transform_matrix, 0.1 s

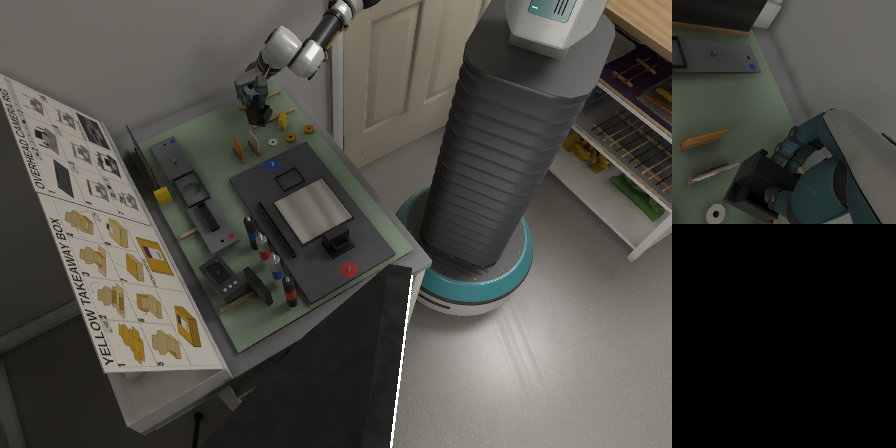R 360 -621 957, -2 5 -100, 17 -98 -5, 15, tips 15 31 124, 24 60 125, 5 61 125, -10 43 56, -22 42 51. Base. Camera 1132 50 1948, -46 -25 -85, -47 88 -1
matrix: 0.985 0.174 -0.019 0.360 0.175 -0.983 0.048 -0.621 -0.010 -0.051 -0.999 0.957; gripper: 0.015; thumb: 0.015 0.031 0.124; index: 0.024 0.060 0.125; middle: 0.005 0.061 0.125; ring: -0.010 0.043 0.056; little: -0.022 0.042 0.051
base: 0.000 0.000 0.000

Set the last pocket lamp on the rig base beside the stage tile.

matrix: 0.939 0.341 -0.048 0.377 0.344 -0.937 0.063 -0.609 -0.024 -0.075 -0.997 0.960; gripper: 0.000; thumb: 0.018 0.059 0.113; index: 0.022 0.045 0.119; middle: 0.005 0.046 0.118; ring: -0.010 0.044 0.056
